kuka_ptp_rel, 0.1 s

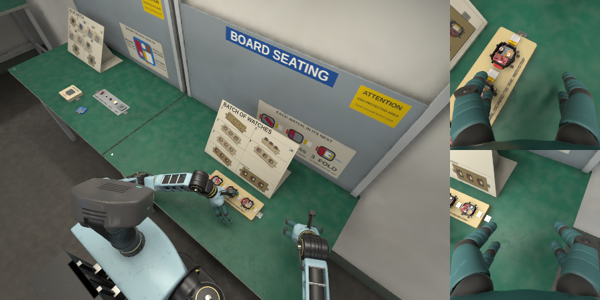R joints 73 91 -70 122 -91 58 -83, 482 -326 985, 52 25 -82, 43 -90 -1, 87, tips 19 -52 131, 19 52 131, -19 52 131, -19 -52 131. L joints 30 20 -50 118 -140 82 -88, 419 -46 870, 27 -51 -82, -88 -47 0, 112, tips 19 66 131, 19 -66 131, -19 -65 132, -19 66 131. Torso joints 660. Base. Camera 63 -309 1891, 46 38 -81, 64 -77 0

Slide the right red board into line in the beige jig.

R: GRIP(87.3)
L: PTP_REL {A1 -0.26, A2 0.67, A3 0.26, A4 0.49, A5 0.31, A6 -0.12, A7 -0.13}
L: SET_middle({middle_x 0.0, middle_y -1.1, middle_z -0.2})
